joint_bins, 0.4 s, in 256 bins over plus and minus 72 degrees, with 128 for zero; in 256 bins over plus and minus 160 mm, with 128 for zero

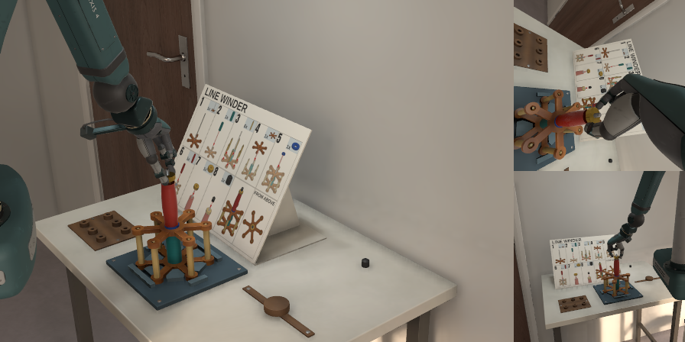R joints -42 25 132 -17 -24, 409 319 976, 24 -12 -96, 48 88 1, 20, tips 15 23 124, 15 70 125, 6 44 65. Torso joints 716. Camera 184 -971 1538, 28 87 -40, 95 -31 -3

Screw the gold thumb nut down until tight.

123 140 145 69 69 52 128 128 128 128 128 128 128 128 132 128
